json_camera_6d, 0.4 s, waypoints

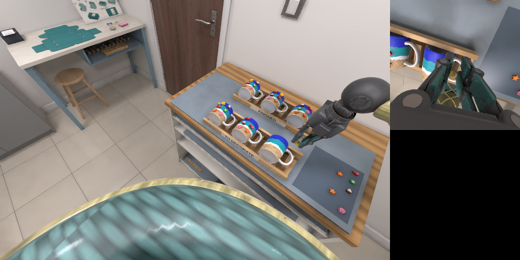R 394 33 590, -11 51 85, 71 64 -29, 16. Base. Camera 1439, 0 -61 -80
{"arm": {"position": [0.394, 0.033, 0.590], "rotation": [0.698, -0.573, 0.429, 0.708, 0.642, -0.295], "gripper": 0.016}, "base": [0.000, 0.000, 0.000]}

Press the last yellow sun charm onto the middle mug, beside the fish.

{"arm": {"position": [0.305, -0.039, 0.647], "rotation": [0.699, -0.573, 0.427, 0.661, 0.746, -0.080], "gripper": 0.000}, "base": [0.000, 0.000, 0.000]}
